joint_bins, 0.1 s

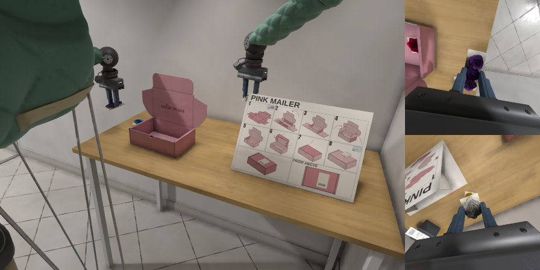R joints 95 43 -123 94 91 -60 65, 810 -287 232, 1 0 -100, 26 96 0, 35. L joints 32 52 -52 110 55 -88 43, 652 311 142, 0 0 -100, 6 100 0, 27. Torso joints 910. Base. Camera -229 -554 562, 82 38 -44, 43 -90 3

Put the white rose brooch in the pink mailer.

130 127 129 137 124 126 136 75 128 128 128 128 128 128 128 57 128 128 128 128
